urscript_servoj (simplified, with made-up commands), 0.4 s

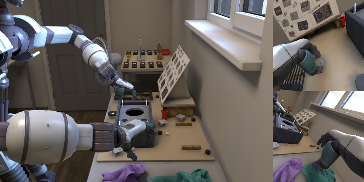R joints 76 79 -84 104 143 -22 -70, 653 -350 1036, 31 34 -89, 59 66 46, 81, tips 21 7 153, 34 109 155, 9 108 155. L joints 83 73 -102 123 27 -63 90, 560 361 905, 0 0 -100, -95 -31 0, 37, tips 22 -29 153, 34 -86 155, 9 -87 154. Torso joints 550. Base. Camera 657 -1186 1588, -2 93 -37, 100 1 -3
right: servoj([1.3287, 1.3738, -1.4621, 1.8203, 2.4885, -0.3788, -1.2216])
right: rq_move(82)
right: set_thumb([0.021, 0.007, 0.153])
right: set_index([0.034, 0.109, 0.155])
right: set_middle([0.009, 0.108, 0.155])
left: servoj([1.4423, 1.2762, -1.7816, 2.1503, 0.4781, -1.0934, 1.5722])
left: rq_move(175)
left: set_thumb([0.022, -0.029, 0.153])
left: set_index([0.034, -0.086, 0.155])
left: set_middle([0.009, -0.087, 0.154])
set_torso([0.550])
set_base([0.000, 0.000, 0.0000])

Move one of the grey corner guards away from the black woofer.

right: servoj([1.3257, 1.3696, -1.4624, 1.8139, 2.4916, -0.3808, -1.2250])
right: set_middle([0.009, 0.109, 0.155])
left: servoj([1.5661, 1.2413, -1.7151, 2.1862, 0.6554, -1.2166, 1.4891])
left: rq_move(207)
left: set_thumb([0.023, -0.047, 0.148])
left: set_index([0.033, -0.075, 0.152])
left: set_middle([0.008, -0.077, 0.151])
